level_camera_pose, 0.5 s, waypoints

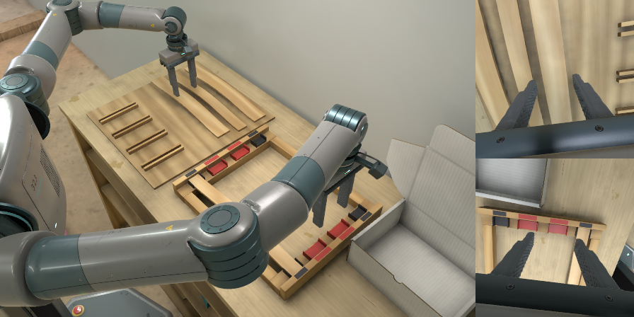R 173 824 625, 0 100 -1, -76 0 -65, 72. L -233 945 1277, 0 100 0, -77 0 -63, 63. Base. Camera 1033, -3 72 70, 100 5 0
R543706406500600499424500435072 L442736569500600500423500437063 B500500500

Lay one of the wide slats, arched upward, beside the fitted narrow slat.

L442751569
